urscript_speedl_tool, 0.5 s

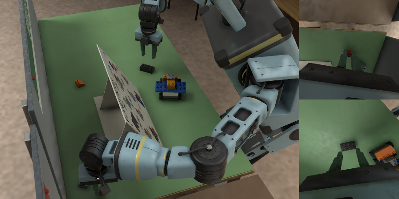R 1 890 1243, 1 100 0, 91 -1 -41, 41. L -149 948 581, -1 100 0, -99 -1 -14, 14. Base. Camera 981, 0 69 73, 100 -1 0

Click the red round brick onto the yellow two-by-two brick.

speedl(in_tool([0.000, 0.000, 0.000, 0.00, 0.00, 0.00]), a=5) # right
rq_move(159) # right
speedl(in_tool([-0.010, -0.043, -0.211, 0.01, 0.00, -0.17]), a=5) # left
rq_move(255) # left
set_base([0.000, 0.000, 0.000])
